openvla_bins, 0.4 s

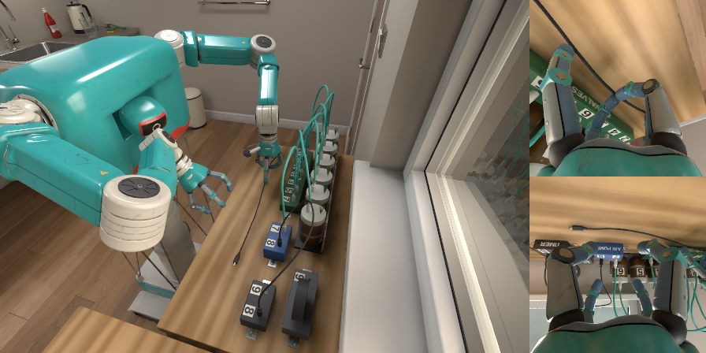R -133 65 749, 62 66 42, 68 -72 14, 72, tips 0 -43 123, 43 0 123, 0 43 123, -43 0 123. L 16 -31 972, 4 75 66, -98 -9 16, 0, tips 0 6 111, 75 0 122, 0 -6 111, -76 0 122. Base. Camera 672, -4 -75 -66

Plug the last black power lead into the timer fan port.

128 128 128 128 128 128 147 128 128 128 128 128 128 128 128 128 128 128 128 126 88 93 128 128 128 0 128 128 128 128 128 128 128 128 128 128 128 128 128 128 128
